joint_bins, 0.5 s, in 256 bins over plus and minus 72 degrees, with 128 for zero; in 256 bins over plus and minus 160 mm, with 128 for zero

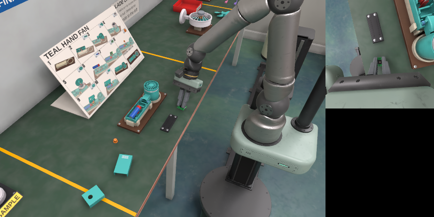R joints 106 5 12 136 35 42 -111, 106 -338 22, 40 -6 -92, -16 -99 -1, 11. Torso joints 467. Base. Camera 880 -61 775, -65 -31 -69, -43 90 0

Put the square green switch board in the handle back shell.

118 135 131 102 116 141 149 19 128 128 128 128
